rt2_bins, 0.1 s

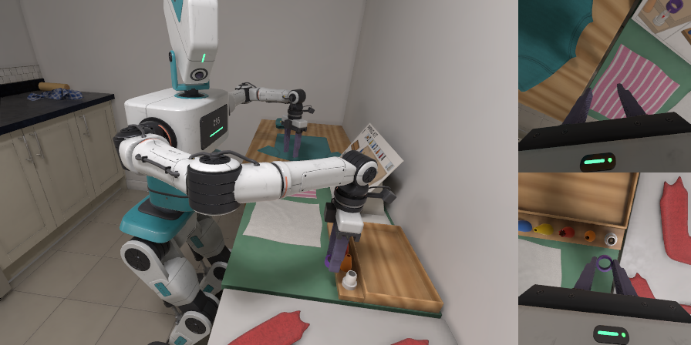R 547 -207 89, -2 0 -100, 14 -99 -1, 37. L 335 436 103, 0 0 -100, 74 -67 0, 60. Base. Camera 475 -746 577, -21 87 -45, 96 26 5

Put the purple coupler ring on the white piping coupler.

0 139 128 128 128 128 128 255 128 128 128 128 128 128 136 128 128 128
